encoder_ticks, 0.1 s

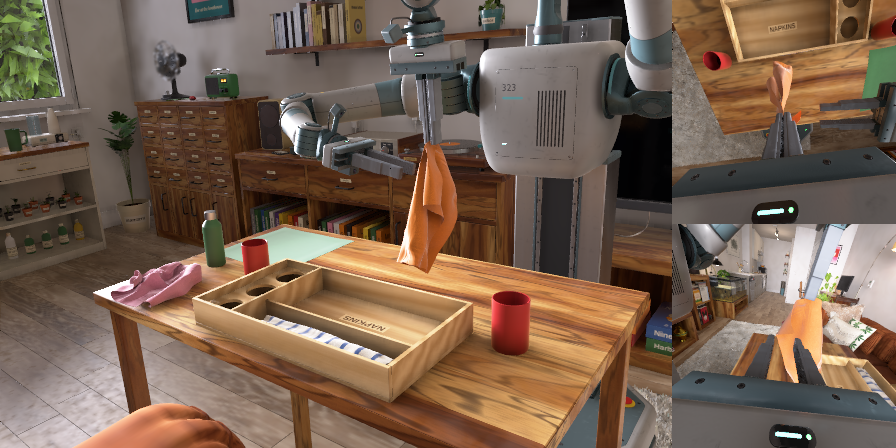R joints 73 72 -84 124 -21 38 -84, 461 -140 234, 0 98 -19, 100 0 0, 36. L joints 133 6 -116 93 140 -75 68, 506 -43 312, -11 0 -99, 0 -100 0, 2. Torso joints 602. Base. Camera 1415 495 460, -73 -63 -28, -64 77 -6
2876,2868,1097,3461,1804,2475,1089,36,3560,2122,724,3110,3639,1195,2819,2,602,0,0,2048

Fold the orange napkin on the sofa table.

2871,2855,1102,3467,1809,2458,1089,36,3532,2119,733,3067,3666,1147,2796,0,602,0,0,2048
